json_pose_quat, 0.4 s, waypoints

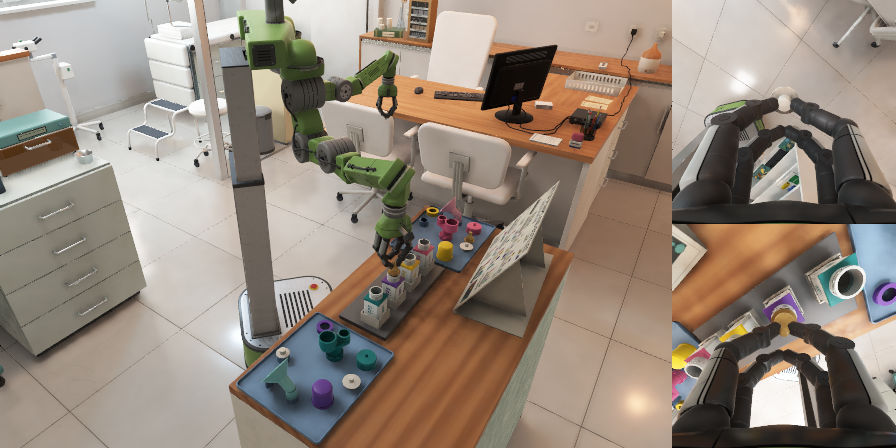R 225 -689 150, 0 0 -100, -98 -19 0, 5, tips 18 -10 146, 18 11 146, -18 4 146, -18 -7 146. L 588 450 122, 0 0 -100, 97 -26 0, 11, tips 19 13 146, 18 -13 146, -18 -4 146, -18 7 146. Base. Camera -158 -1679 952, 19 82 -55, 97 -23 -1
{"right": {"position": [0.225, -0.689, 0.150], "rotation": [0.001, -0.772, 0.636, 0.000], "gripper": 0.005, "thumb": [0.018, -0.010, 0.146], "index": [0.018, 0.011, 0.146], "middle": [-0.018, 0.004, 0.146], "ring": [-0.018, -0.007, 0.146]}, "left": {"position": [0.588, 0.450, 0.122], "rotation": [0.001, -0.794, -0.608, -0.001], "gripper": 0.011, "thumb": [0.019, 0.013, 0.146], "index": [0.018, -0.013, 0.146], "middle": [-0.018, -0.004, 0.146], "ring": [-0.018, 0.007, 0.146]}, "base": [0.000, 0.000, 0.000]}

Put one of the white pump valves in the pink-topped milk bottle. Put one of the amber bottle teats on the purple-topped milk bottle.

{"right": {"position": [0.225, -0.689, 0.147], "rotation": [-0.002, -0.774, 0.633, 0.003], "gripper": 0.000, "thumb": [0.018, -0.002, 0.143], "index": [0.018, 0.001, 0.142], "middle": [-0.018, -0.006, 0.141], "ring": [-0.018, 0.003, 0.141]}, "left": {"rotation": [0.000, -0.794, -0.608, -0.001], "gripper": 0.000, "thumb": [0.019, 0.005, 0.142], "index": [0.018, 0.001, 0.140], "middle": [-0.018, 0.010, 0.139], "ring": [-0.018, -0.006, 0.140]}}
